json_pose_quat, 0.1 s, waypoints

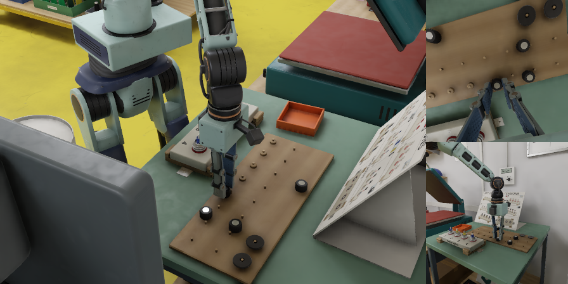R 587 -122 43, 0 0 -100, 35 -94 0, 26. Base. Camera 1208 -640 771, -62 49 -61, 63 78 -1
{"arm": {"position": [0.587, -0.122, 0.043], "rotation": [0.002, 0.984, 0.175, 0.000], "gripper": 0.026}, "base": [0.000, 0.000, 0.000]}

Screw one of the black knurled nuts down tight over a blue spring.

{"arm": {"position": [0.587, -0.122, 0.086], "rotation": [0.002, 0.954, 0.299, 0.000], "gripper": 0.020}, "base": [0.001, 0.000, 0.000]}
